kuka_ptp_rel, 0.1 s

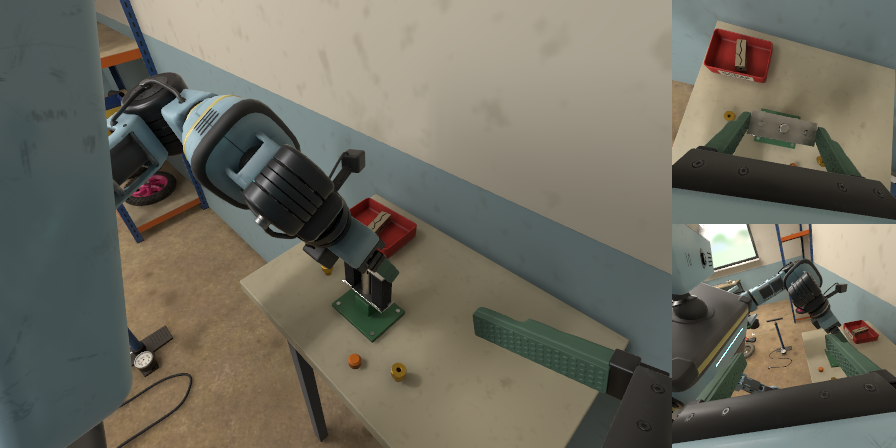R joints 88 33 -10 114 -55 89 -19, 390 -139 325, -20 94 -29, 98 21 0, 110. L joints 134 32 -90 118 -107 93 93, 519 116 140, 51 8 -86, 16 -99 0, 89. Torso joints 366. Base. Camera 303 -190 541, 37 65 -67, 84 -54 -7

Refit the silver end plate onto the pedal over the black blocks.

L: PTP_REL {A1 -0.23, A2 0.01, A3 -0.14, A4 0.09, A5 -0.29, A6 -0.11, A7 0.12}
L: GRIP(79.5)
